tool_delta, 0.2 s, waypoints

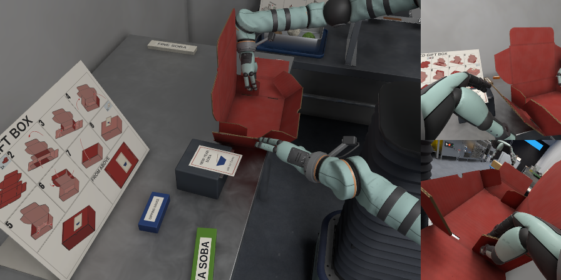R 131 720 1056, 24 97 -8, -27 -1 -96, 0, tips 12 30 103, 17 39 104, 3 40 103. L 155 637 678, -14 64 76, 92 37 -15, 81, tips 13 11 103, 18 -88 105, 3 -90 105. Base. Camera 1556, -1 67 75, 100 1 0

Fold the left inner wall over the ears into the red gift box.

R500499508501502501500t507534480i498478485m502490494 L487507513497501498500t500500500i500499500m500500500 B500500500
